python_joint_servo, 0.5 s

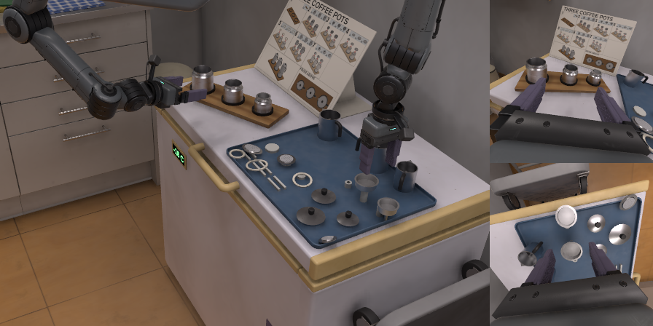R joints 42 112 -125 119 -9 -13 36, 7 -530 139, 0 0 -100, -69 73 0, 65. L joints 11 31 -109 95 71 -6 -153, 264 21 119, 84 -50 -23, -51 -86 0, 94. Torso joints 614. Base. Camera -1231 -519 951, 80 20 -57, 26 -97 3
right.servo_j([0.734, 1.953, -2.190, 2.079, -0.152, -0.220, 0.627])
right.gripper.move(0.065)
left.servo_j([0.196, 0.535, -1.908, 1.652, 1.242, -0.105, -2.663])
left.gripper.move(0.094)
torso.move(0.614)
base.move(0.000, 0.000, 0.000)

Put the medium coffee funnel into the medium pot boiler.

right.servo_j([0.618, 1.791, -2.298, 1.858, 0.094, -0.108, 0.646])
left.servo_j([0.194, 0.532, -1.908, 1.647, 1.242, -0.104, -2.661])
torso.move(0.615)
